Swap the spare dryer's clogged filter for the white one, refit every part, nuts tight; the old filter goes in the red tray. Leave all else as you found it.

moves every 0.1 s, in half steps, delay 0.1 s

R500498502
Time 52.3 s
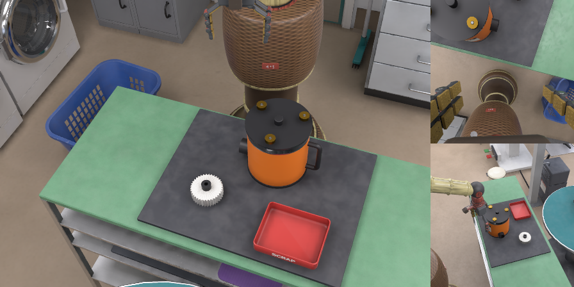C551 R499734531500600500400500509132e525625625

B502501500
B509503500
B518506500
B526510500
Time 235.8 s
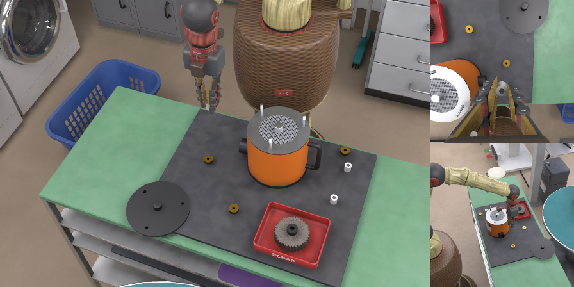C551 R485749489499600499407499538016e524632575

R629498532
R615510530
R597522527
R561530519
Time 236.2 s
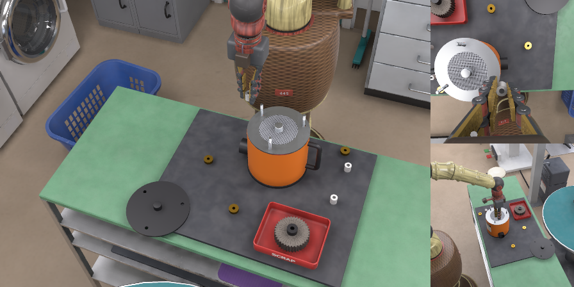C551 R509751495499600500407499538016e533629583

R530532509
R510522504
hold
hold
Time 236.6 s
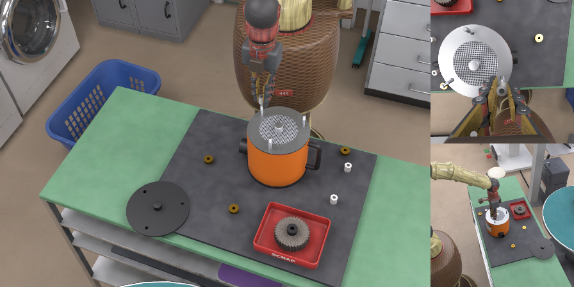C551 R513756496500600500407500538016e533630582

hold
hold
hold
R498498500
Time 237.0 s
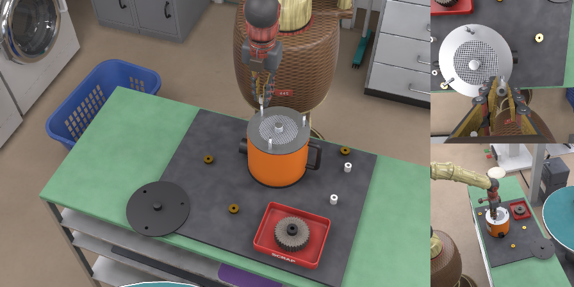C551 R514756496500600500407500538016e534630583

R496498502
hold
hold
hold
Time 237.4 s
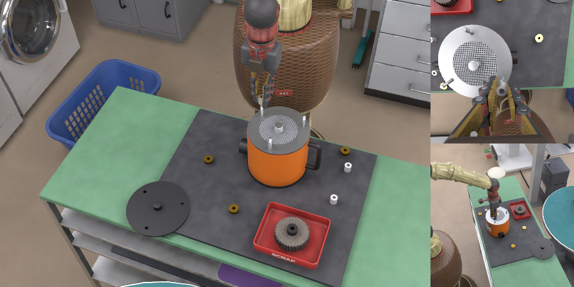C551 R513756496500600500407500538016e533630582

R498500502
R498504502
R498508502
R500508502
R500508504
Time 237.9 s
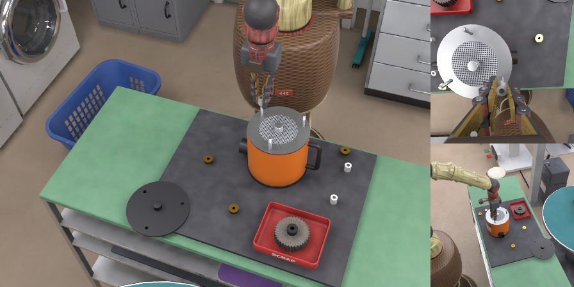C551 R513757496500600500407500538016e533630581

R500508504
R500510504498500500500
R500508504496500502500
R500508506494500502500
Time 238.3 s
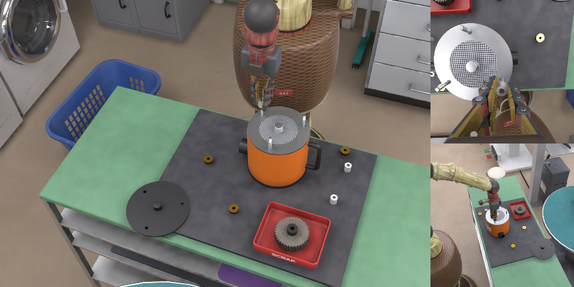C551 R513760496500600499407500538016e533630581

R500508506494500502500
R500508504
R500510504
R500512504
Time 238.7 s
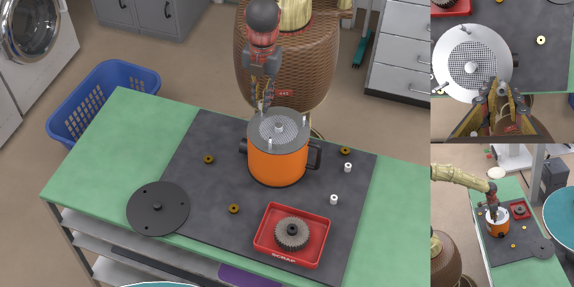C551 R513762497499600495407500538016e533631582

R500510504502500500500
R500508502504500498500
R498510502
R498510500504500498500
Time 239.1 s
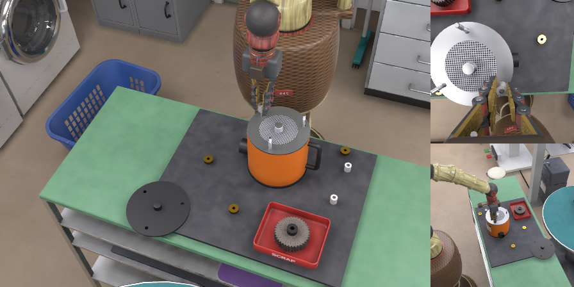C551 R513764497499600498407500538016e533632579

R498508500504500498500
R500508500
R500508502
R500508504500500500500
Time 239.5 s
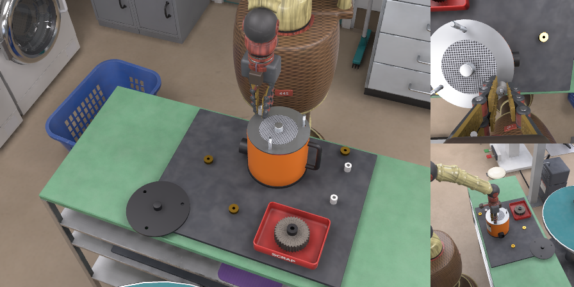C551 R513767496500600500407500538016e532633576

R498508504
R498508502500500500510
hold
R500502502
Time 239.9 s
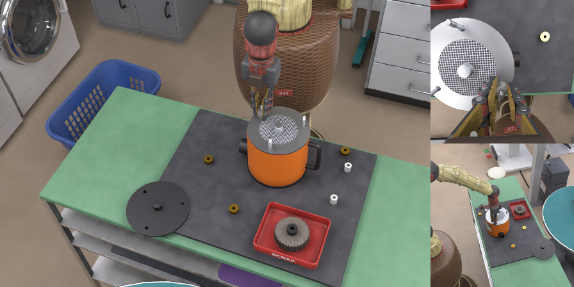C551 R513769496500600500407500538016e532633575

hold
hold
hold
hold
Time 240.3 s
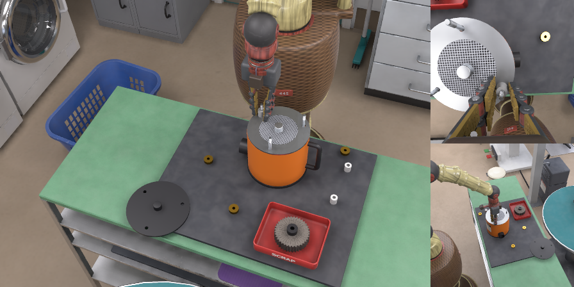C551 R513769496500600500407500538026e532633575

hold
hold
R498478502
R498458502
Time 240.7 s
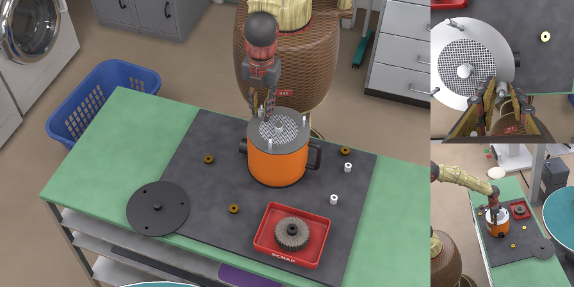C551 R513769496500600500407500538026e532633576

R500436502
R504426500500500500518
R523428475
R549440448
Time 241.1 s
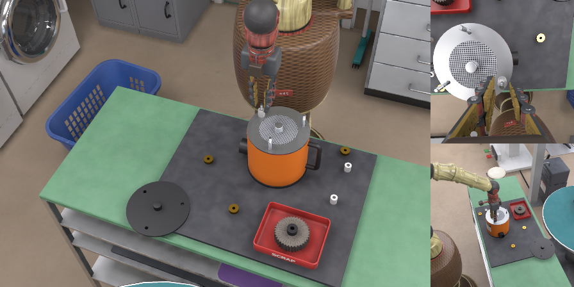C551 R515754495500600499407500538026e534630582

R570464425
R582486414
R586498412
R586498412
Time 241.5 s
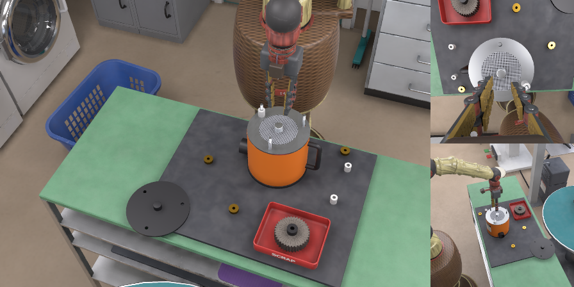C551 R529750479499600501407499538041e537632570

R586496414
R584504416
R576530422
R566560429
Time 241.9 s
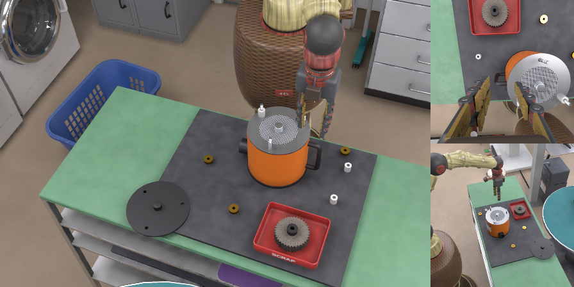C551 R547751461499600501407499538044e543639554

R551590446
R536608464
R521618479
R513616487
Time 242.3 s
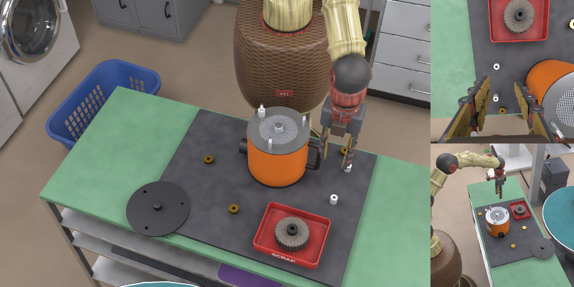C551 R558771450499600501407499538044e548651539

R506608494
R502592498
R500568502
R498544504
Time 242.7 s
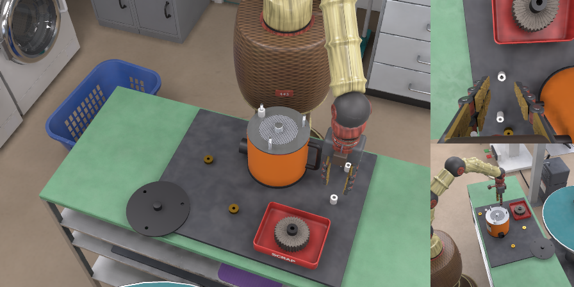C551 R560793448500600501407499538044e549660531

R498520502
hold
hold
hold
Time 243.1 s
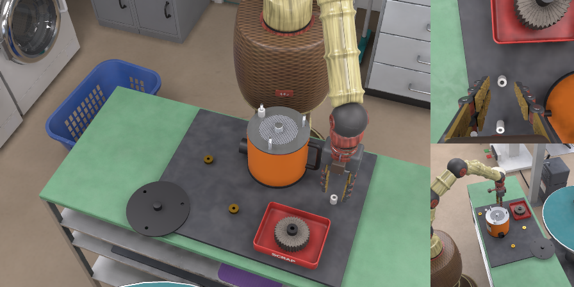C551 R560797448500600500407500538044e549662530

hold
R498520502500500500484
R498542502
R498550504
R498538502
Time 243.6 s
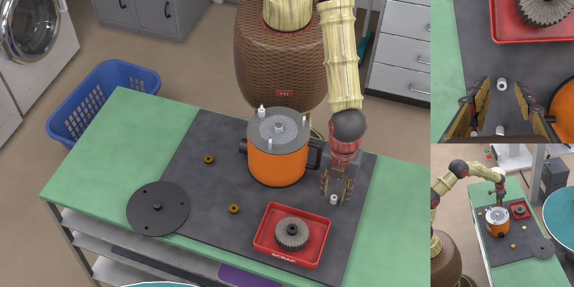C551 R559805448500600500407500538044e550666527

R498518504
R498502504498500500460
R500496502498500500464
hold
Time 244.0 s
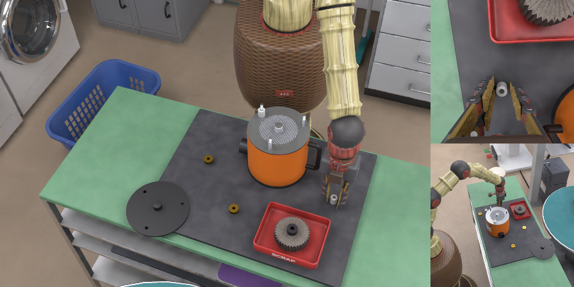C551 R559807448500600500407500538020e550667526

hold
hold
hold
hold
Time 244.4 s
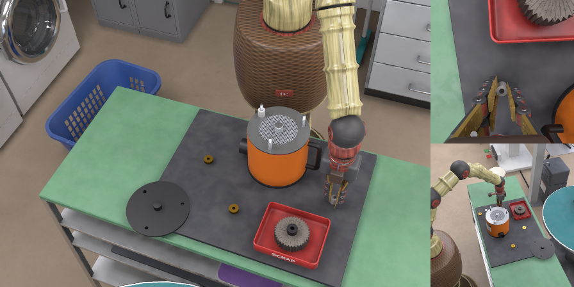C551 R560807448500600500407500538016e550667526

hold
hold
R498496502500500498500
hold
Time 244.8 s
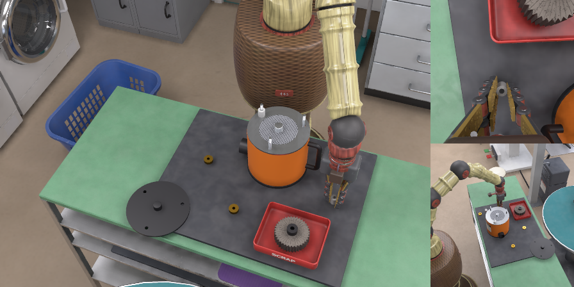C551 R560807448500600500407500538016e550667526

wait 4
R498496504
hold
hold
hold
R498466504
R498434504
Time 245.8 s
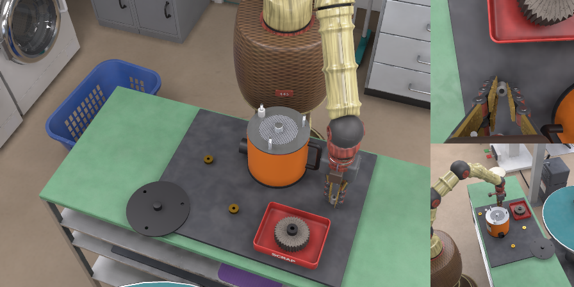C551 R559807448500600500407500538016e549666527

R498404502
R496392506
R492380504
R486378507
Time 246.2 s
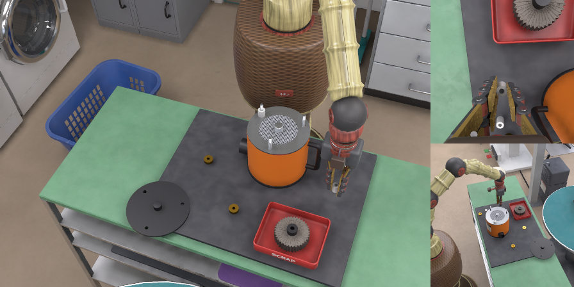C551 R559787449501600499407501538016e548655536

R480378509
R471378513
R457384518
R443394527
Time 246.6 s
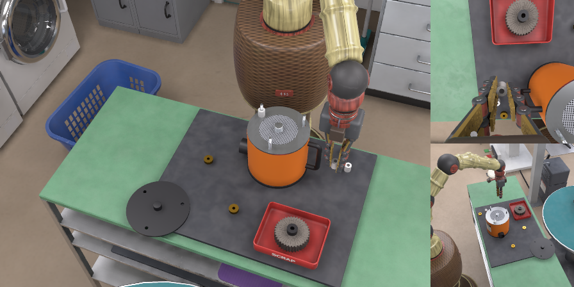C551 R555762450501600499407501538016e545644547

R420422536
R400452545
R390480549
R390494549
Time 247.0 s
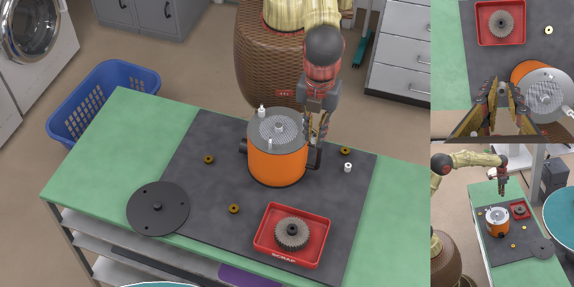C551 R537748458501600499407501538016e537638557

R404512543
R422522536
R451530524
R475528511
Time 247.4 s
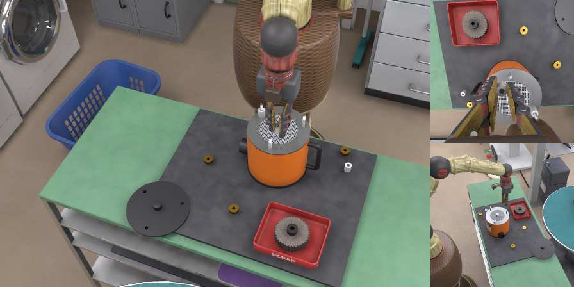C551 R518752466501600500407501538016e532637560

R492518506
R498506504
hold
hold
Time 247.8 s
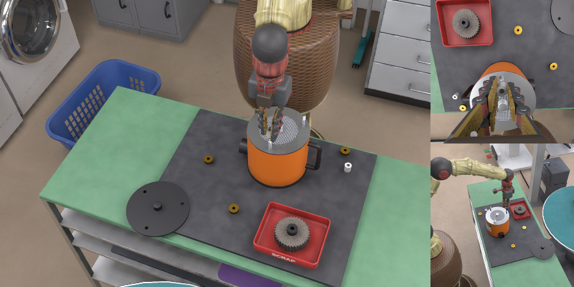C551 R517755467500600500407500538016e531637559

hold
R498502502
R498506502
R498508502
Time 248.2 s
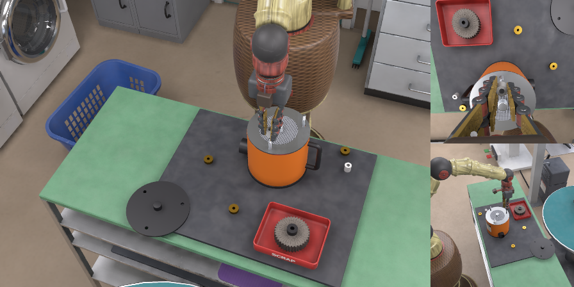C551 R517756467501600500407500538016e531638559

R500508502
R500508502
R500508504498500502500
R500508506496500502500
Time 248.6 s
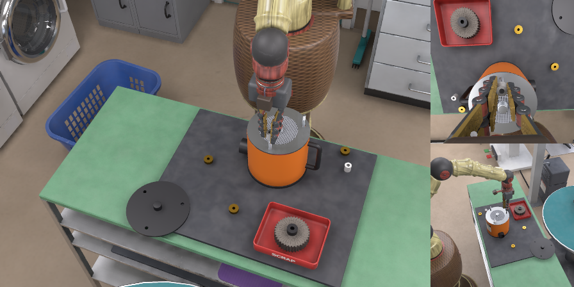C551 R517758467500600500407500538016e531638558

R500508506494500502500
R500508506494500502500
R500508506
R500510506
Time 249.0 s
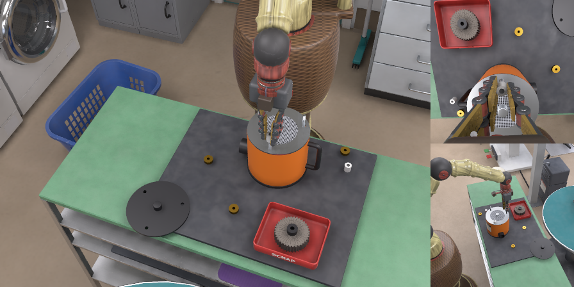C551 R517761467499600495407501538016e532638560

R500512506
R498512504
R498510504504500498500
R498510504506500498500
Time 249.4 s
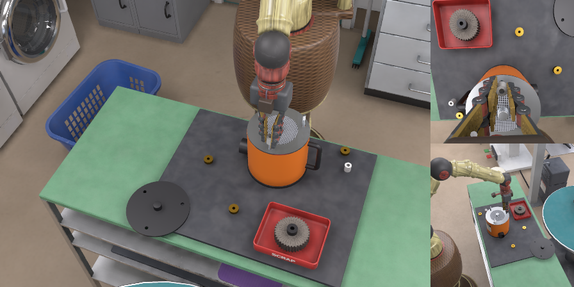C551 R517763467499600496407501538016e531639558

R498510502506500498500
R498510502504500498500
R498508502
R498508502
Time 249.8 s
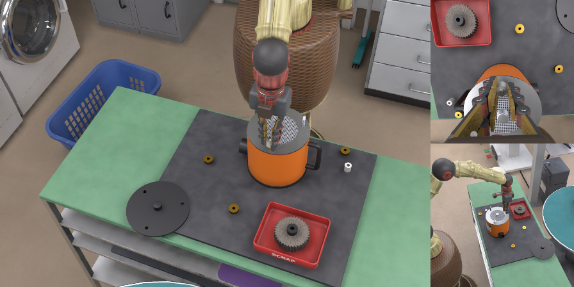C551 R517766467500600500407500538016e531641555

R498508502
R498508502
R498508502500500500510
R500504504
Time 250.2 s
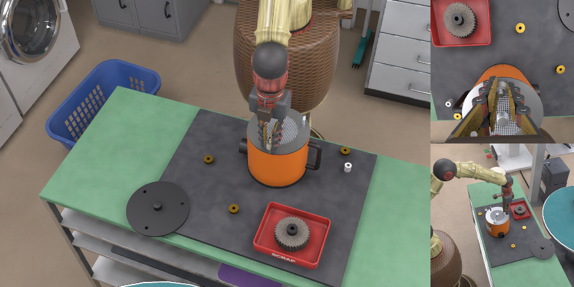C551 R517768467500600500407500538016e531641554

hold
hold
R498498502
hold
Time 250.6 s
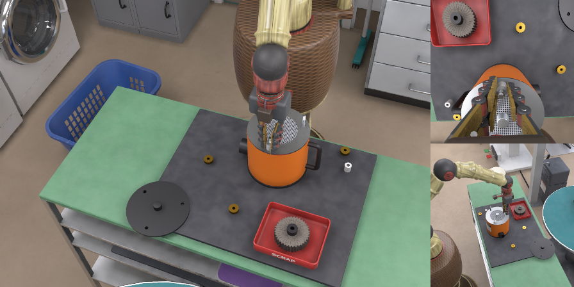C551 R517769467500600500407500538023e531641554

hold
hold
R500478504
R500458504
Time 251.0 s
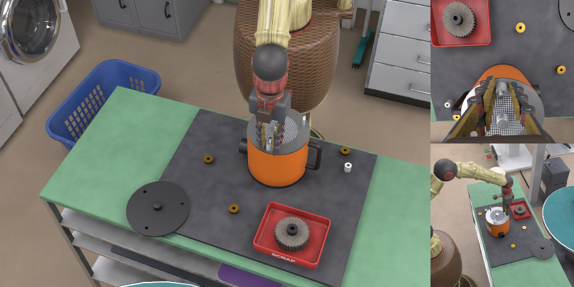C551 R517766467500600500407500538026e531641555

R500438502500500500500
R504430504502500500518
R536430508
R574440512
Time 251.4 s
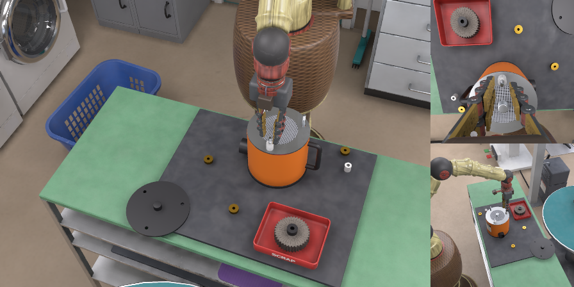C551 R519754467500600500407500538026e533637560

R605462517
R621484520
R627496520
R625502518
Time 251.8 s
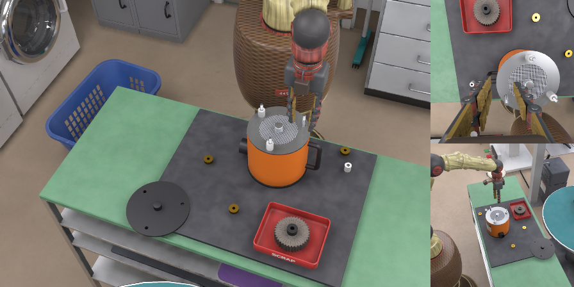C551 R547749471499600500407499538044e541634565

R617526520
R605552519
R581584516
R560606509
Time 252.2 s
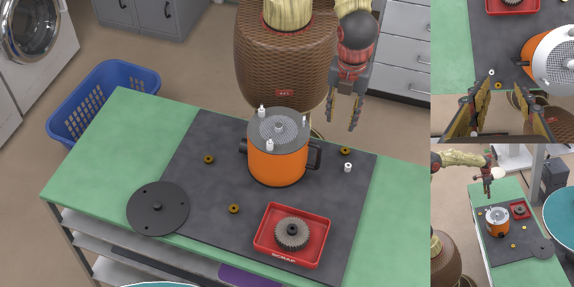C551 R568763474499600501407499538044e549637563

R536622508
R522622505
R512614505
R506598504
